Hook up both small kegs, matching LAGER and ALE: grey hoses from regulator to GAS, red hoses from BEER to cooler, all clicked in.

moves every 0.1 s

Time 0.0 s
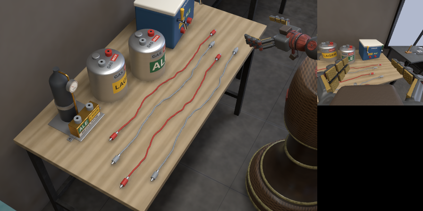C550 R598764575442529576574480564132e697669564

R501499501
B504501500
B513503500
B524506500
B533509500
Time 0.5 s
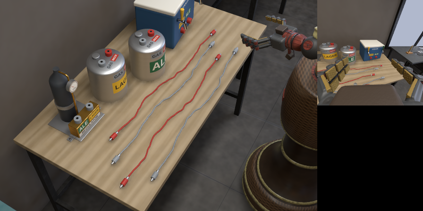C550 R592763576442529576574480564132e692669564

R496500501 B538510500
B536509500
B528507499
B517504499
hold
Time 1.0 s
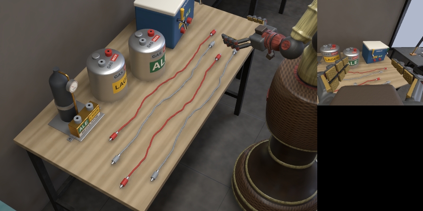C550 R576764577442529576574479564132e677669565

hold
hold
hold
hold
hold
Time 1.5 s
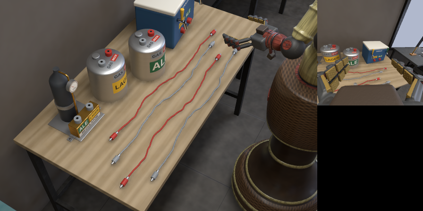C550 R576764576442529576574479564132e676669565

hold
hold
hold
hold
R500504507500500499460
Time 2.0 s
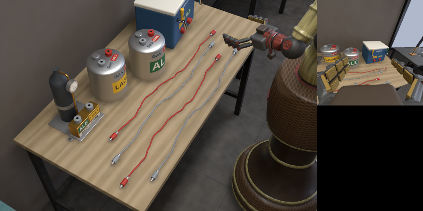C550 R576764577442529576574479564132e676669565

R498510514500500498460
R497516523501499493460
R497520528503497487500
R497522530503496481500
R496523529503495477460
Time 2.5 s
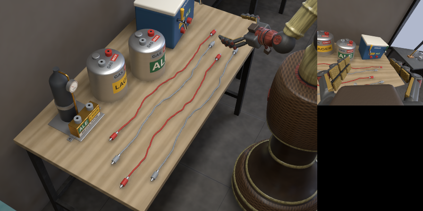C550 R574774589447538576565462565121e674668562

R495522529502494476460
R496522529502493475460
R497521528501492475460
R497521528500492475460
R496521528499492475460
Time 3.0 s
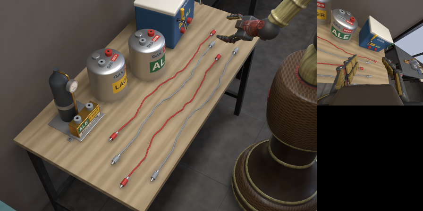C550 R571786604459558571533437571076e666665558

R496521529498491475460
R496522529497491476467
R496522528497490476500
R496521528497490476500
R497521528496489477500
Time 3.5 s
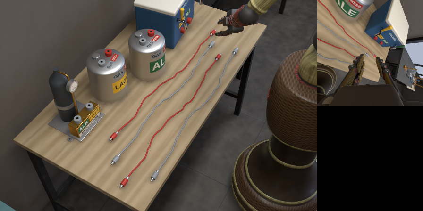C550 R568799618478576561491436576039e647663562

R497521528495488478500
R497521528495488478500
R497521528494487478500
R496521528493486478500
R496521528493486479500
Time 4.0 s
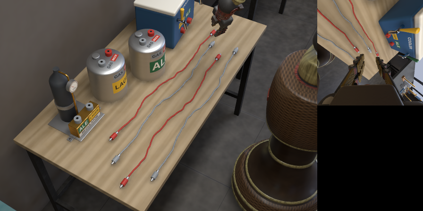C550 R565811633498587549451457576039e627665574

R496521528493485480500
R496521528493484481500
R497521528492483481500
R497524528492483481500
R497528528492484483500
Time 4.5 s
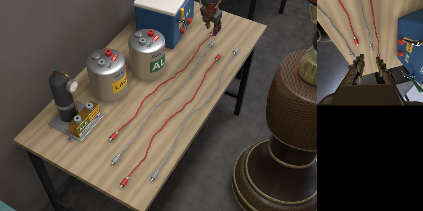C550 R563823647518591537422490562039e609676589

R498533525495487488500
R500534521497491493500
R503528513
R503520507
R502509502
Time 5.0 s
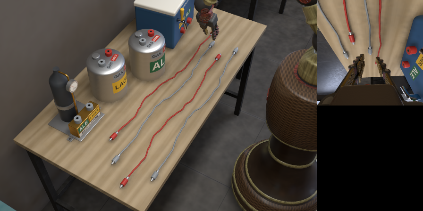C550 R563838656523591535416500554039e599688600

R501502499
R500498499
hold
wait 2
R501497499
hold
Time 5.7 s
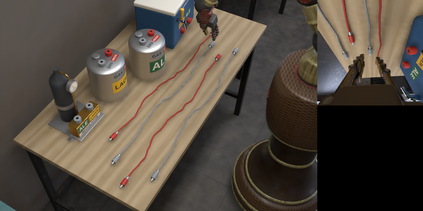C550 R563838656522591536416500554039e598689600

R501497499
hold
hold
R501505500500500500492
R502512501
R504520503
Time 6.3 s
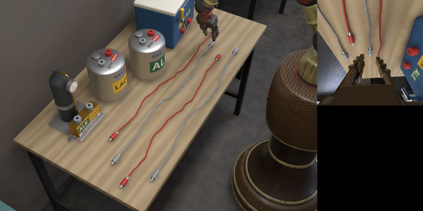C550 R563841656522591536416500554039e597690601

R504523504
R505525503
R503524503500500500500
R503521503
R504518502
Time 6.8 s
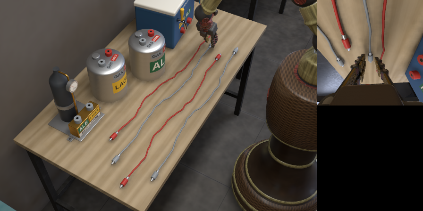C550 R565854658523591535416501554031e592699606

R503514502
R502510502
R501505501
hold
hold
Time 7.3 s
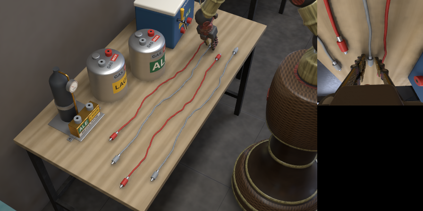C550 R565859659523591535416500554031e591703608

R501500498
R501501499
R501502499
hold
hold
R501499498500500500469
